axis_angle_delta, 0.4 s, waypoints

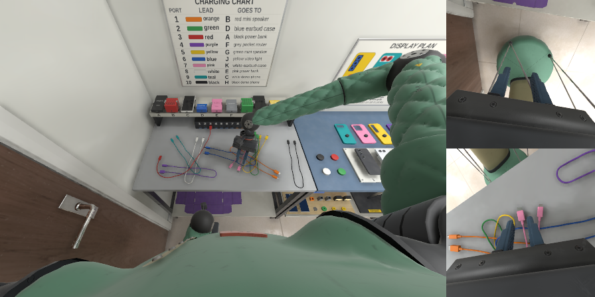R 525 -172 858, -41 23 -88, 49 87 0, 25. L 249 40 709, -2 -2 -100, -27 -96 2, 40. Base. Head -9 54. Camera 129 -15 1550, 57 -9 -81, -16 -99 0

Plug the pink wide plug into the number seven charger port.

right position: -0.9 0.5 -0.5; rotation: 0.14 -0.19 0.97 0.5; gripper: 2.0
left position: 0.0 0.0 0.0
base: 0.0 0.0 0.0
